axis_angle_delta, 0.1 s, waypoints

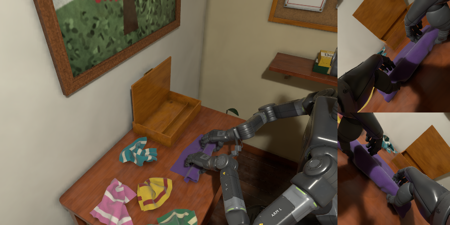R 471 -6 29, 28 -2 -96, 93 23 27, 46, tips 16 18 124, 21 79 125, 4 80 125, -13 79 122, -27 80 110. L 481 145 29, 28 -1 -96, -90 35 -27, 46, tips 15 -19 124, 21 -79 125, 4 -80 125, -12 -79 122, -28 -81 109. Camera 237 894 982, 37 -69 -62, -88 -47 0

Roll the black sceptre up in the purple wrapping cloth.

right position: -0.6 0.0 0.2; rotation: -0.05 -1.00 -0.08 7.4; gripper: 5.2; thumb: -0.1 -0.5 0.1; index: 0.0 0.1 0.0; middle: 0.0 0.0 0.1; ring: 0.0 0.2 0.0; little: 0.0 0.3 0.0
left position: -0.4 0.0 0.2; rotation: -0.10 -0.99 -0.10 7.9; gripper: 5.3; thumb: -0.1 0.6 0.1; index: 0.0 -0.2 0.0; middle: 0.0 0.0 0.1; ring: 0.0 -0.2 0.0; little: 0.0 -0.2 0.0
